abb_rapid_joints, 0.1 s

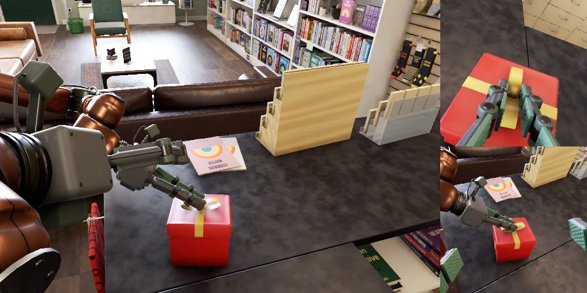R joints 27 63 20 109 -77 87 -45, 491 -288 375, 48 69 -54, 87 -34 35, 138. L joints 61 23 -50 107 -160 83 71, 620 -106 138, 77 -27 -58, -18 -96 20, 17. Torso joints 457. Camera 491 -662 632, 27 81 -52, 95 -30 3
T_ROB_R: MoveAbsJ [27.2,62.8,20.4,109.0,-76.5,87.1,-45.2], vmax, fine, tool0;
T_ROB_R: g_MoveTo 138.0;
T_ROB_L: MoveAbsJ [61.4,23.0,-50.2,106.7,-160.4,83.3,70.9], vmax, fine, tool0;
T_ROB_L: g_MoveTo 17.3;
Set_torso [457.2];

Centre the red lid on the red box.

T_ROB_L: g_MoveTo 13.7;
